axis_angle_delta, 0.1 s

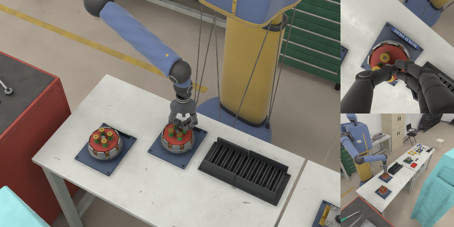R 607 119 125, 0 0 -100, -66 75 0, 0, tips 0 -9 173, 15 4 173, -15 7 173. Base. Camera 1535 887 1749, -46 -41 -79, -64 76 -3

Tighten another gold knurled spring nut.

position: -0.2 -0.1 -1.2; rotation: -0.02 0.01 -1.00 24.7; thumb: 0.0 0.2 -0.1; index: 0.0 0.4 0.2; middle: 0.0 0.1 0.2
base: 0.0 0.0 0.0
